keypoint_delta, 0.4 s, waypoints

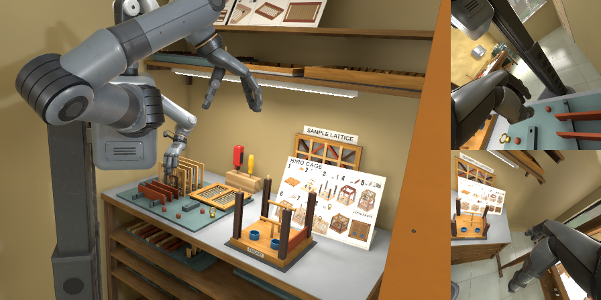R 21 147 876, 0 100 0, 98 0 21, 96, tips 17 -13 122, 29 106 123, 6 107 125, -18 107 121. L -218 573 1530, -3 99 -15, 22 15 96, 17, tips 17 -30 123, 25 -64 125, 6 -64 125, -13 -40 67. Camera 1588, 2 29 96, 100 -6 0

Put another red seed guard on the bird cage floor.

R500500500500500500500500500t500500500i500500500m500500500r500500500 L383569562517499524484506529t500500500i500500500m500501500r500500499
